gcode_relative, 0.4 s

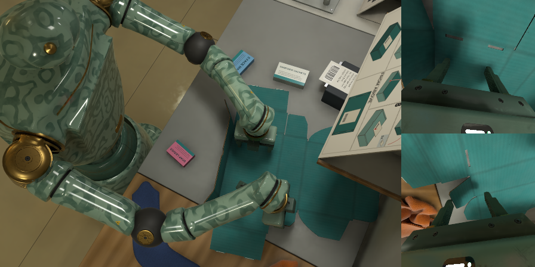R 692 -174 66, 23 5 -97, 0 100 5, 71. L 585 13 15, 0 1 -100, 100 1 0, 79. Base. Camera 636 -414 1161, -18 35 -92, 97 23 -10

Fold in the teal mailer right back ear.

T1 G91 G1 X0.7 Y-22.2 Z-34.2 A8.6 B-0.1 C-0.1 S69.7
T2 G91 G1 X0.1 Y0.0 Z3.4 A0.0 B0.0 C0.0 S79.6
